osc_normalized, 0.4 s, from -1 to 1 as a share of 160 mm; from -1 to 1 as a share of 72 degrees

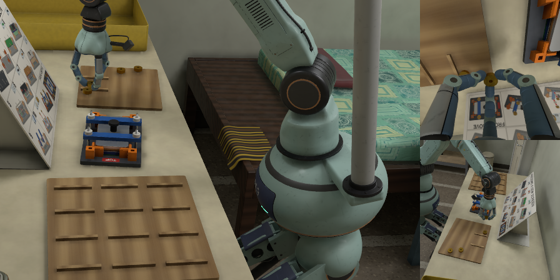R 448 -274 75, 0 -1 -100, 71 70 0, 20, tips 0 -16 146, 16 9 146, -16 9 146. Base. Camera 607 1414 837, -25 -85 -47, -97 23 11

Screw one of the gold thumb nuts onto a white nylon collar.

[-0.222, 0.386, 0.155, -0.001, 0.004, 0.521, 0.93, 0.000, 0.000, 0.000, 0.000, 0.000, 0.000, 0.000, 0.000, 0.000, 0.000, 0.000, 0.000]
